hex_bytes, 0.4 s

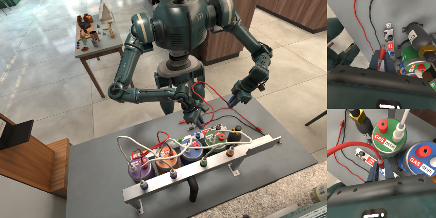R 118 683 451, 43 88 -20, -43 1 -90, 16. L 282 668 561, -35 94 3, -11 -1 -99, 16. Base. Camera 868, -8 76 64, 99 10 0

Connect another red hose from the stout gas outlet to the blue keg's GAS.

915AB06D25C1C18AC2FF348B9B6AB85A842342BFFF800800800
